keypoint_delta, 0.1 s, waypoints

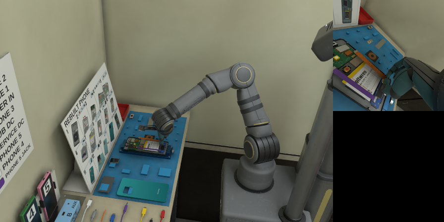R 9 891 1068, -5 100 -1, 23 2 97, 0, tips 15 28 90, 16 45 92, 6 37 56. Base. Camera 928, 2 57 82, 100 -3 0

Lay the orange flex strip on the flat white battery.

R497507499508501509505500500t501503499i501496498m500500500 B500500500
